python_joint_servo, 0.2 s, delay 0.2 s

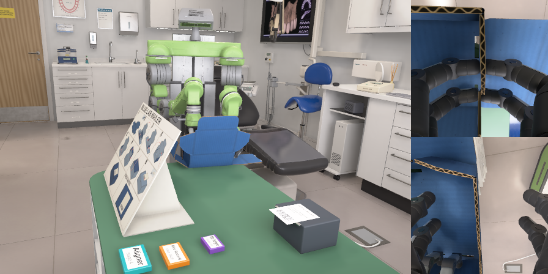R joints -20 3 79 41 67 -158 -100, 540 -41 789, 12 1 -99, -98 -13 -12, 100, tips 18 -58 147, 18 58 147, -18 58 147, -18 -58 147. L joints -11 17 70 26 60 -148 -10, 586 101 756, 0 0 -100, -15 99 0, 0, tips 19 9 129, 18 -6 129, -18 -7 130, -18 7 130. Torso joints 472. Base. Camera 1882 -158 1216, -96 12 -27, 11 99 3
right.servo_j([-0.344, 0.052, 1.387, 0.707, 1.165, -2.755, -1.750])
right.gripper.move(0.100)
right.move_thumb(0.018, -0.058, 0.147)
right.move_index(0.018, 0.058, 0.147)
right.move_middle(-0.018, 0.058, 0.147)
right.move_ring(-0.018, -0.058, 0.147)
left.servo_j([-0.190, 0.293, 1.220, 0.456, 1.051, -2.587, -0.179])
left.gripper.move(0.000)
left.move_thumb(0.019, 0.009, 0.129)
left.move_index(0.018, -0.006, 0.129)
left.move_middle(-0.018, -0.007, 0.130)
left.move_ring(-0.018, 0.007, 0.130)
torso.move(0.472)
base.move(0.000, 0.000, 0.000)

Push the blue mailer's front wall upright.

right.servo_j([-0.343, 0.119, 1.532, 0.513, 1.237, -2.831, -1.682])
right.move_thumb(0.018, -0.058, 0.146)
right.move_index(0.018, 0.058, 0.146)
left.servo_j([-0.191, 0.269, 1.153, 0.511, 1.000, -2.525, -0.228])
left.move_thumb(0.019, 0.005, 0.127)
left.move_index(0.018, 0.001, 0.126)
left.move_middle(-0.018, 0.002, 0.126)
left.move_ring(-0.018, -0.002, 0.126)
